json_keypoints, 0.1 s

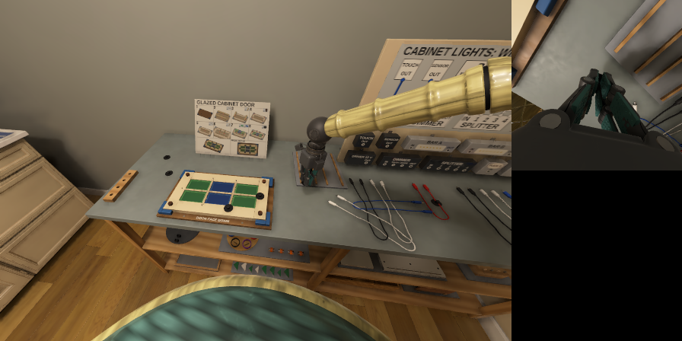R 672 -17 102, 0 -1 -100, 63 -78 0, 7. Base. Camera 129 26 619, 69 23 -68, 32 -95 0
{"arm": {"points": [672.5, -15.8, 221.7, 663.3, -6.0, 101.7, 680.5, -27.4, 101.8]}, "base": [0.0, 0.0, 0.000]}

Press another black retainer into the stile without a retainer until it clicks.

{"arm": {"points": [662.6, 46.6, 222.2, 657.0, 54.8, 102.2, 668.5, 38.5, 102.2]}}
